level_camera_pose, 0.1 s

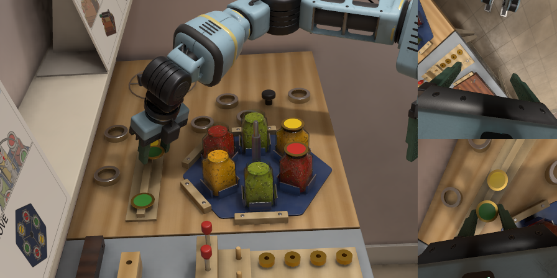R -163 756 1058, -23 94 25, 75 1 67, 46. L 302 553 695, 0 100 0, 67 0 -74, 110. Base. Camera 805, -4 57 82, 100 6 0
R459689514477594525575501567046 L576638424500600500567500426110 B500500500

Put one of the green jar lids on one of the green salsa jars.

R468682511477594525575500567045
